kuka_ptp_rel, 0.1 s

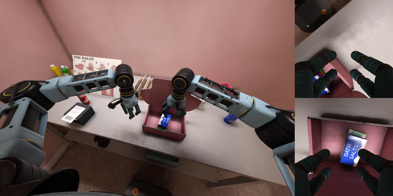R joints 83 21 -81 91 83 -96 -27, 470 -31 141, 1 1 -100, -12 99 0, 46, tips 19 -31 131, 19 32 131, -19 32 131, -19 -32 131. L joints 86 54 -81 119 -90 96 118, 412 179 157, 0 0 -100, 59 80 0, 23, tips 19 20 131, 19 -20 131, -19 -20 131, -19 20 131. Torso joints 670. Base. Head 14 45. Camera 133 21 573, 69 17 -71, 25 -97 0

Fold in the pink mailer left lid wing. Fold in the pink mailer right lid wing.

R: PTP_REL {A1 0.89, A2 1.61, A3 0.70, A4 0.50, A5 0.99, A6 -1.29, A7 -7.18}
R: GRIP(25.4)
R: SET_thumb({thumb_x 0.0, thumb_y 1.9, thumb_z 0.0})
R: SET_index({index_x 0.0, index_y -2.6, index_z 0.0})
R: SET_middle({middle_x 0.0, middle_y -2.8, middle_z 0.0})
R: SET_ring({ring_x 0.0, ring_y 2.6, ring_z 0.0})
L: PTP_REL {A1 0.78, A2 -1.54, A3 0.50, A4 -2.99, A5 0.51, A6 0.86, A7 -5.53}
L: GRIP(23.6)
